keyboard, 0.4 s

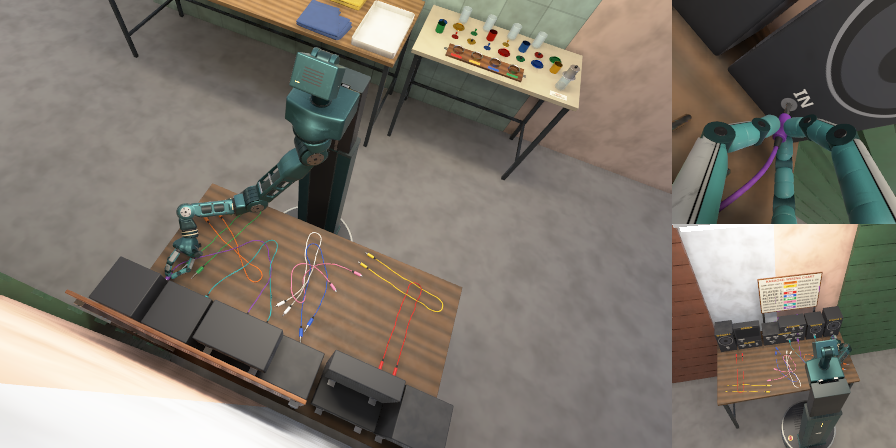R -490 1323 457, -45 32 -83, -84 -48 27, 8, tips 0 -14 151, 8 4 150, -12 7 152. Base. Camera 1374, 10 88 47, 99 -11 0

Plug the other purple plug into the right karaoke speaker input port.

> a3 s7 x8
